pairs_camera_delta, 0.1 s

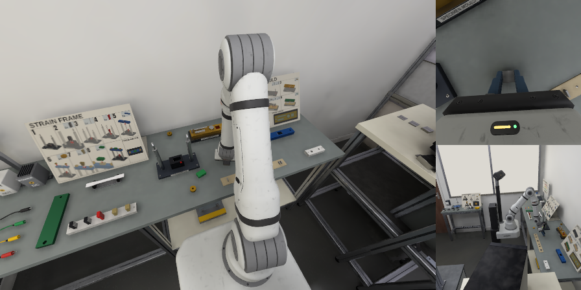R 46 74 876, 4 27 96, 100 6 -5, 26. Base. Camera 734, 0 -67 -75

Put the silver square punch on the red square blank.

position x=+0 y=-3 z=-3 grip=-26 | base forward=+0 left=+0 turn_left=+0.0
